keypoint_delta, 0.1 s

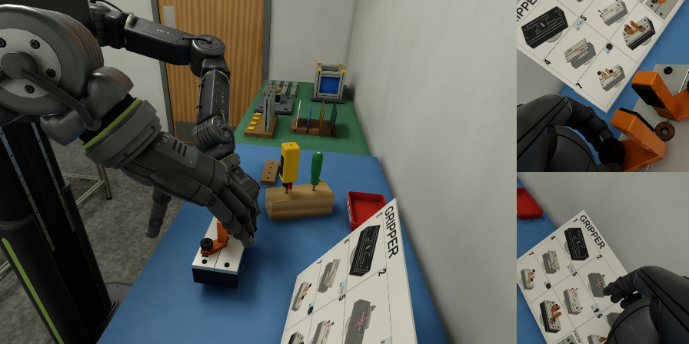R -58 222 249, 0 100 0, 100 0 10, 81, tips 13 -10 103, 18 89 104, 3 90 105, -11 90 102, -24 88 86. L -29 455 555, -1 100 0, -80 -1 60, 20, tips 12 -26 104, 20 -59 105, 5 -57 105, -8 -34 49, -18 -34 44. Base. Camera 570, 1 51 86, 100 -3 0

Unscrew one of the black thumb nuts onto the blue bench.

R499500499t500500500i500500500m500500500r500500500l500500500 L499498498509500479496499521t503488497i499507498m500505499r499500499l500500499 B500500500
